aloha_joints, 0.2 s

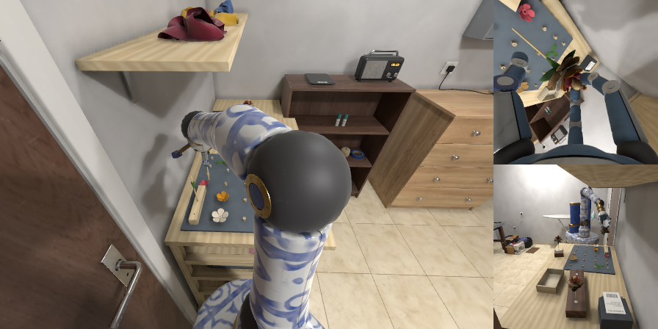R joints -60 -4 -69 115 -44 23 50, 566 -153 1112, 69 -34 -64, 57 -29 77, 61, tips 0 -83 146, 14 8 149, -14 7 148. Torso joints 471. Base. Camera 7 99 1505, 60 -48 -65, -62 -78 0
[-1.046, -0.069, -1.202, 2.003, -0.761, 0.400, 0.871, 0.43, 0.000, -0.083, 0.146, 0.014, 0.008, 0.149, -0.014, 0.007, 0.148, 0.471, 0.000, 0.000, 0.000]

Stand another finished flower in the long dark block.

[-0.982, 0.003, -1.121, 1.977, -0.913, 0.491, 1.160, 0.32, 0.000, -0.083, 0.145, 0.011, 0.007, 0.148, -0.010, 0.007, 0.147, 0.471, 0.000, 0.000, 0.000]
